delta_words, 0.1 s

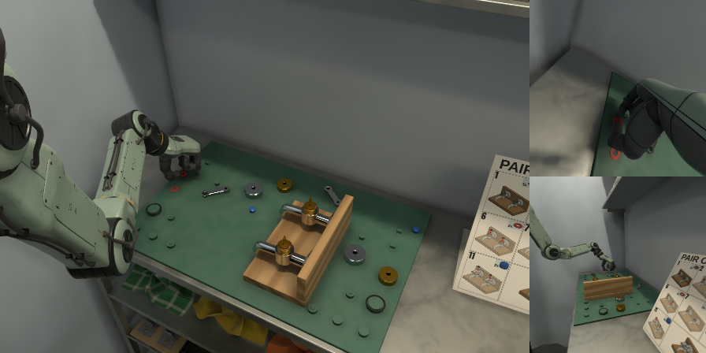R -251 821 939, 0 100 0, 70 0 72, 6, tips 22 38 129, 24 71 131, 8 54 76, -13 51 68. Base. Camera 841, -2 66 75, 100 3 0

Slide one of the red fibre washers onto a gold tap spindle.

R up 4 close 6t501506498i501495497m500500500r499502499 B500500500
